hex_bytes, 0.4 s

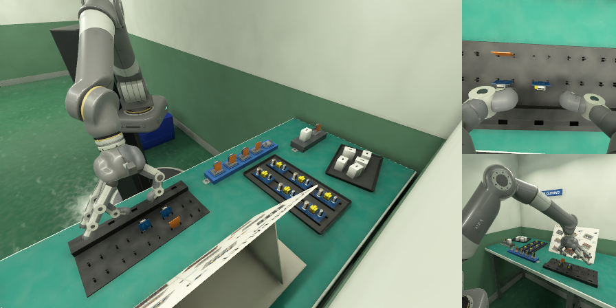R -250 459 369, 20 95 -25, -75 -2 -67, 47, tips 0 -37 158, 30 125 157, 0 34 160, -30 125 157. Base. Camera 564, 0 61 80, 100 0 0

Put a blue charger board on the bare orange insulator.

75B85A9FF7FA7F77F1AFE800800800800800800800800800800800800800800800
